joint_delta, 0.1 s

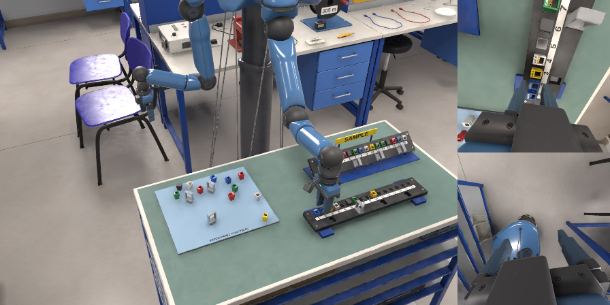R joints 44 -13 124 0 -111 -19, 271 -400 -7, 0 0 -100, -42 -91 0, 94. L joints 47 36 70 0 -107 98, 463 625 65, 0 0 -100, 57 82 0, 32. Torso joints 697. Base. Camera 1506 953 1148, -64 -45 -62, -56 83 -3

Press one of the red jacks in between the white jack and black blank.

R500501499500500500500 L487490542500474478500 B500500500
